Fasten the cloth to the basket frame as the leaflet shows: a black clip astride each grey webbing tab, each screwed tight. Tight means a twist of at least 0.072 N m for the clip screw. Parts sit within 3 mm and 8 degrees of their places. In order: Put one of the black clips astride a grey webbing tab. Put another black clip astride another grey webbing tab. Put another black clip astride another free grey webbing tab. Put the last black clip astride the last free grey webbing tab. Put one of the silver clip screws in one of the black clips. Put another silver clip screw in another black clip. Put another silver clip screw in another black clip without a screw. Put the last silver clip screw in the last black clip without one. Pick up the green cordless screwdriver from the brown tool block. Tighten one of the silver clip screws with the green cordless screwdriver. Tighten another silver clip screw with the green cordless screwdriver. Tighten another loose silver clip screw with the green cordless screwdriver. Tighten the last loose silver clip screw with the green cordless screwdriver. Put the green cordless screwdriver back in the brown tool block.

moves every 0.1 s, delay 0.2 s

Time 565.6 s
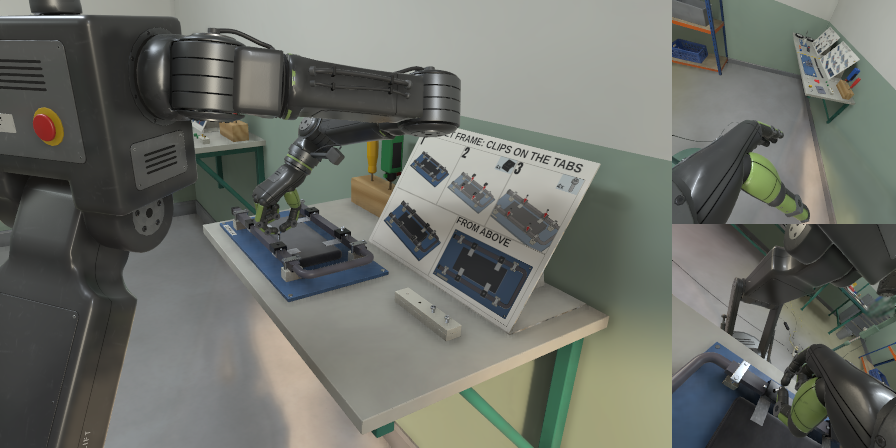C522 R470598479499600499413499451000t518535606i519554608m507545564r490541558l479541552e535528440 L324524545567565536564474427096t515512623i521394624m504394625r487393622l472396602e284543462

hold
R502499498
hold
hold
hold
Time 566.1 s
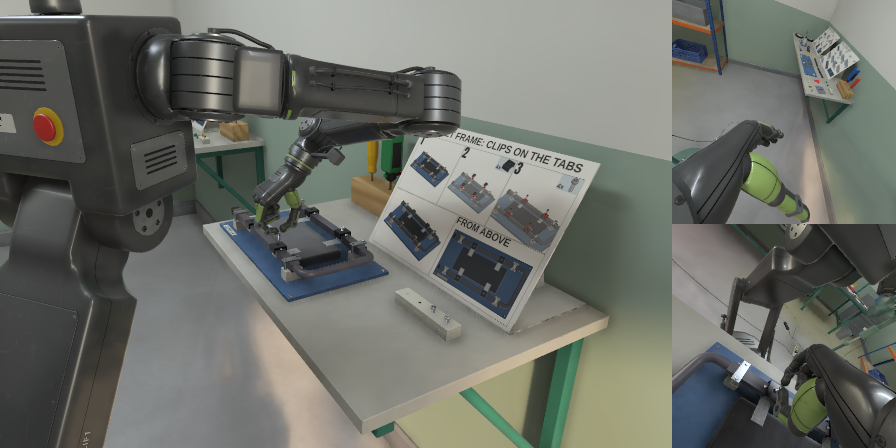C522 R470598478499600500413499451000t518535606i519554608m507545564r490541558l479541552e535528439 L323524545567565536564474427096t515512623i521394624m504394625r487393622l472396602e284543462

R502500499496500506500
R502500499492500512500
R503500500491501514500
R503501500491501514500
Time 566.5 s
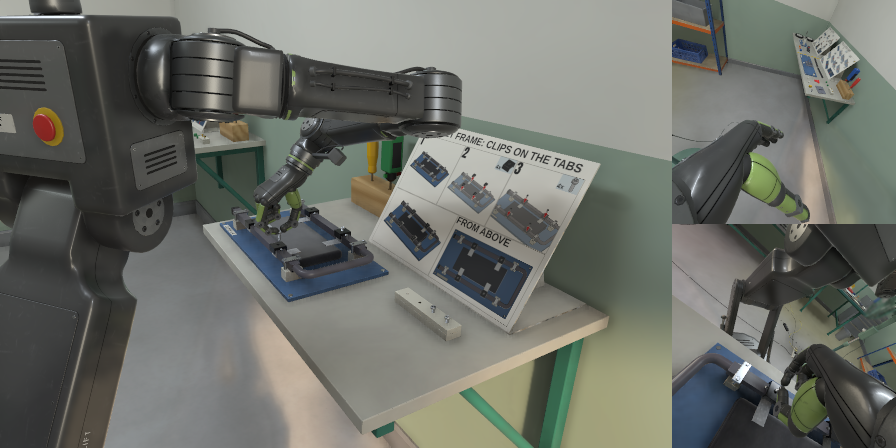C522 R470598478496600497413495451000t518535606i519554608m507545564r490541558l479541552e535529439 L323524545567565536564474427096t515512623i521394624m504394625r487393622l472396602e284543462

R503501500491500514500
R502501500492500513500
R501500499495500509500
hold
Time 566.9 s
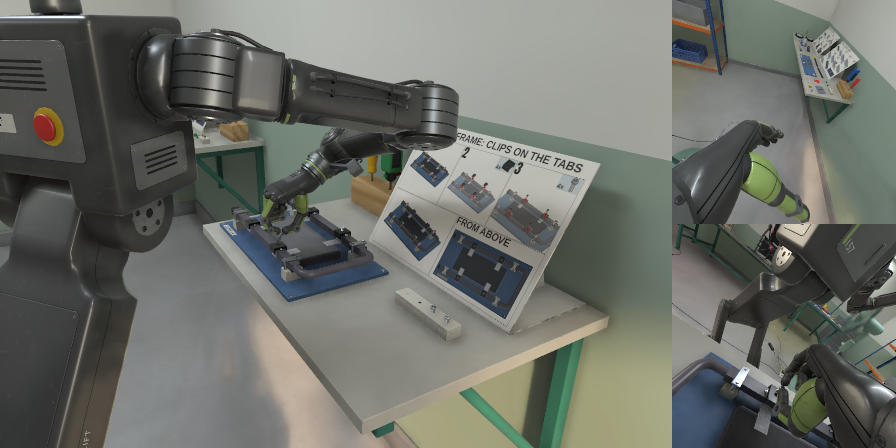C522 R471598478475596484416471454000t518535606i519554608m507545564r490542558l479541552e534534439 L324524545567565536564474427096t515512623i521394624m504394625r487393622l472396602e284543462

hold
hold
R500500499
R500501500501500499500
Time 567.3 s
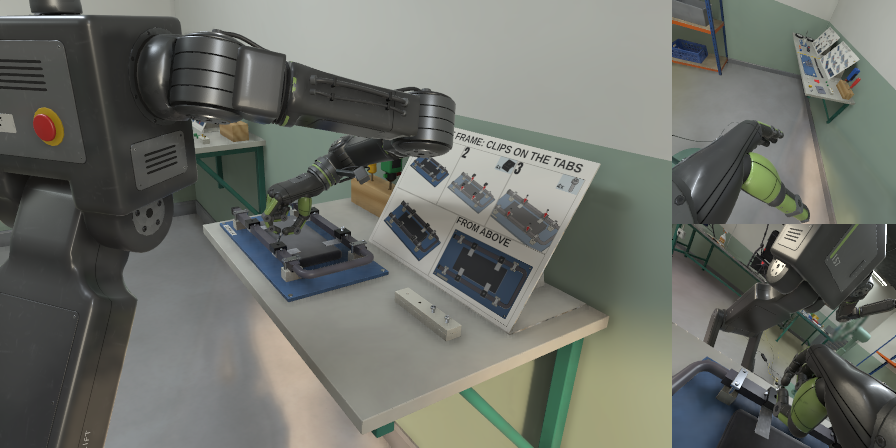C522 R470598478468592480419462456000t518535606i519554608m507545564r490542558l479541552e533536440 L324524545567565536564474427096t515512623i521394624m504394625r487393622l472396602e284543462

R500501500e501496501
R498501499
R497502499
R498502499
R499501499
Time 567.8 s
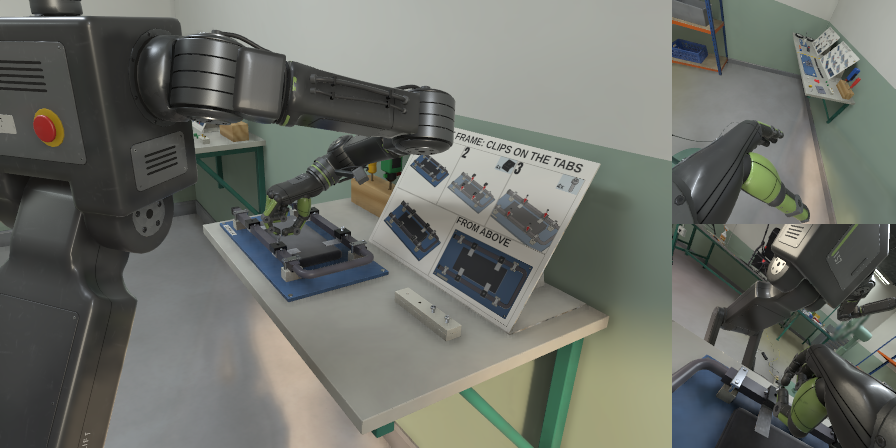C522 R470599478469593480418463456000t518535606i519554608m507545564r490542558l479541552e533536441 L324524545567565536564474427096t515512623i521394624m504394625r487393622l472396602e284543462

R498501499
R498501499
R500501499t501504498i500497499r500501499
R501502499
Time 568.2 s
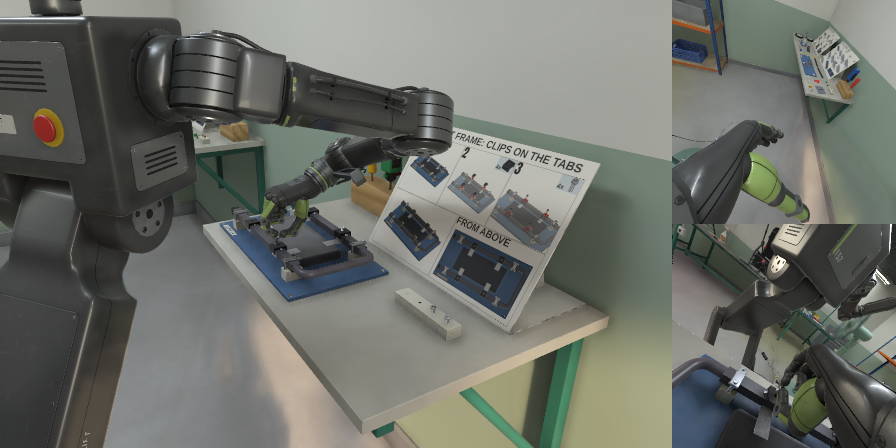C522 R469600478469593480418463456000t518535606i519554608m507545564r490542558l479541552e533536441 L324524545567565536564474427096t515512623i521394624m504394625r487393622l472396602e284543462

R501504499
R501499499
hold
hold
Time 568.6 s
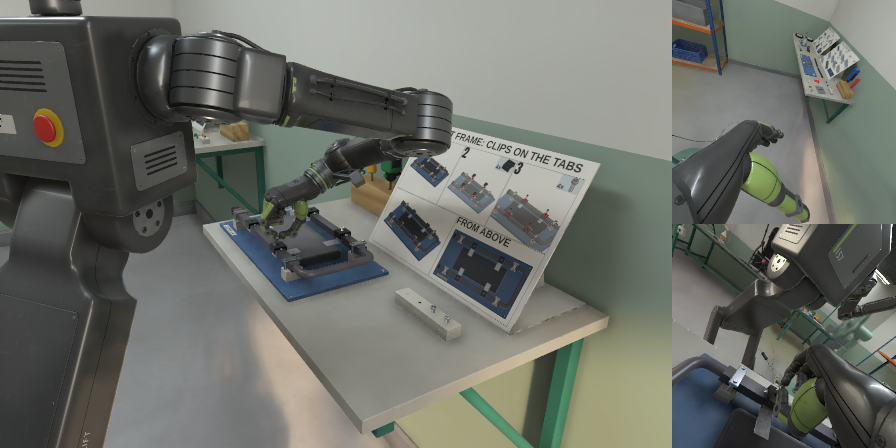C522 R469600478468593480418463456000t518535606i519554607m507545564r490542557l479541552e533536441 L323524545567565536564474427096t515512623i521394624m504394625r487393622l472396602e284543462

hold
hold
hold
hold
R500502499501501500500
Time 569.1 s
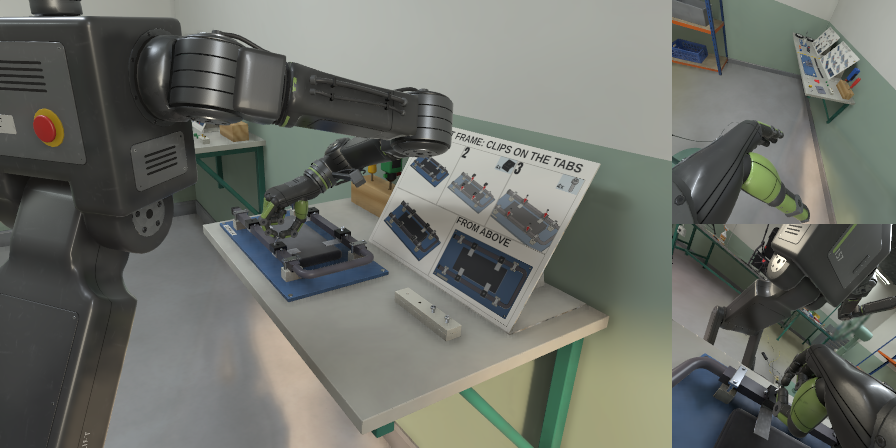C522 R469600478469593480418463456000t518535606i519554608m507545564r490542557l479541552e533536441 L324524545567565536564474427096t515512623i521394624m504394625r487393622l472396602e284543462

R500504499
R501499499500500500500
hold
R500499499
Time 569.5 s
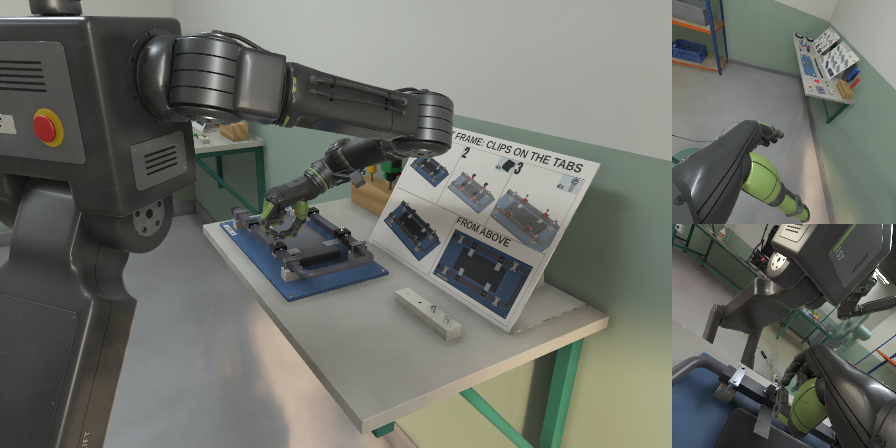C522 R469600478468593481418463456000t518535606i519554608m507545564r490542557l479541552e533536441 L324524545567565536564474427096t515512623i521394624m504394625r487393622l472396602e284543462

hold
hold
hold
R500498498501500501500
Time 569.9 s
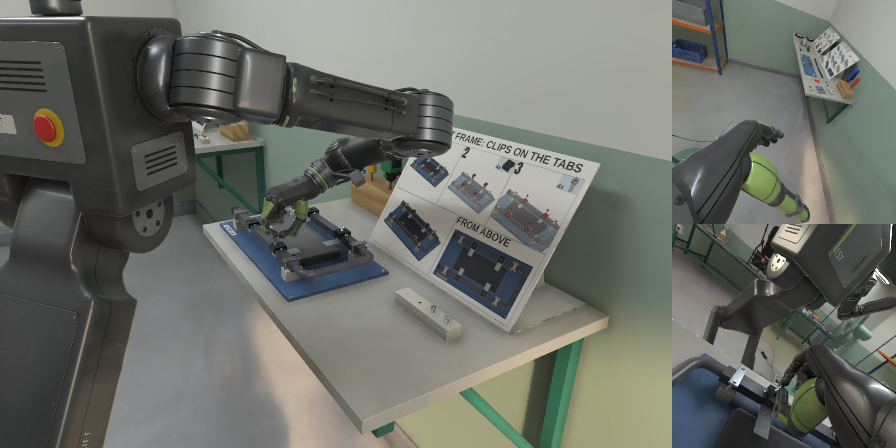C522 R469600478469593481418463456000t518535606i519554608m507545564r490542557l479541552e533536441 L324524545567565536564474427096t515512623i521394624m504394625r487393622l472396602e284543462

R501496498
R504495499
R506495499
R505496499
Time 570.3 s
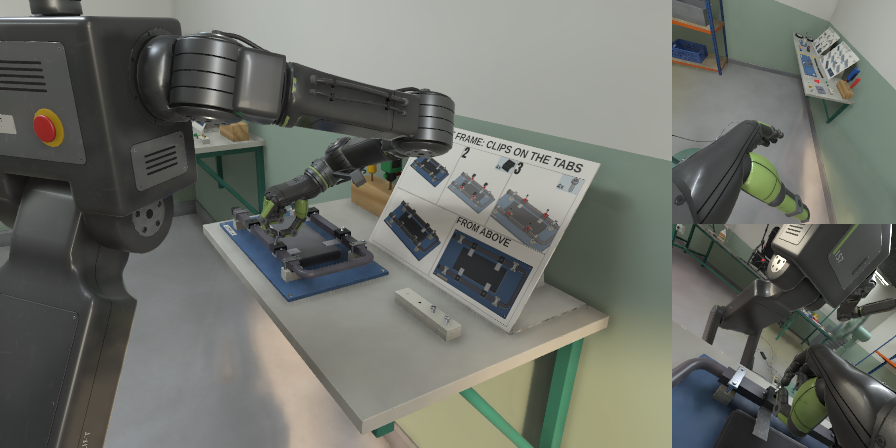C522 R469599478468593482418463456000t518535606i519554608m507545564r490542557l479541552e533536440 L324524545567565536564474427096t515512623i521394624m504394625r487393622l472396602e284543462

hold
Rt500505498i501496498
hold
hold
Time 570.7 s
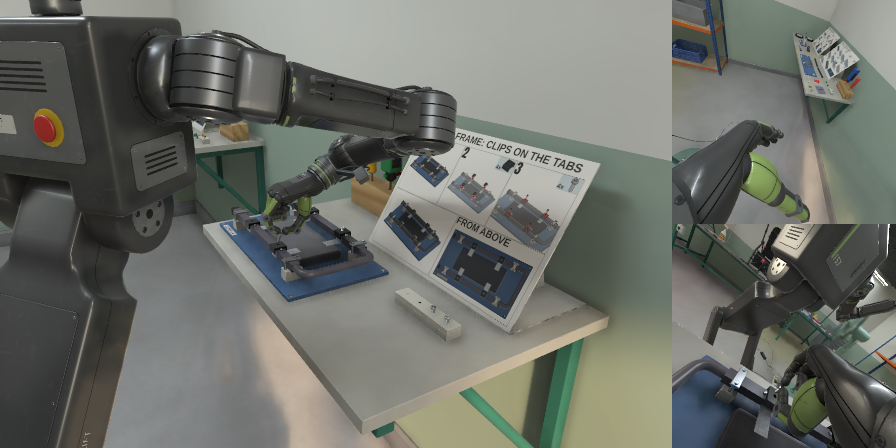C522 R470598478468593482418463456000t518535606i519554608m507545564r490542557l479541552e534535439 L324524545567565536564474427096t515512623i521394624m504394625r487393622l472396602e284543462

hold
R502500499
R502500499500500499500
R501499499
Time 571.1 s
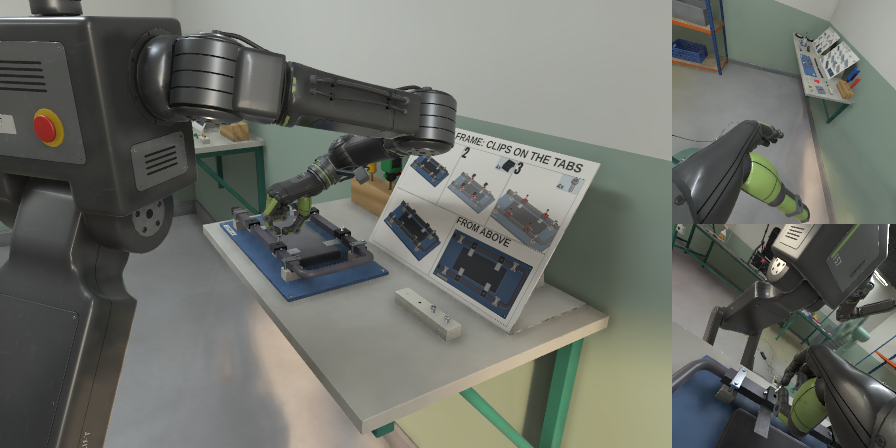C522 R470598478468593482418463456000t518536606i519554609m507545564r490542557l479541552e534535440 L324524545567565536564474427096t515512623i521394624m504394625r487393622l472396602e284543462

hold
hold
hold
R499500499501500500500
R498500499
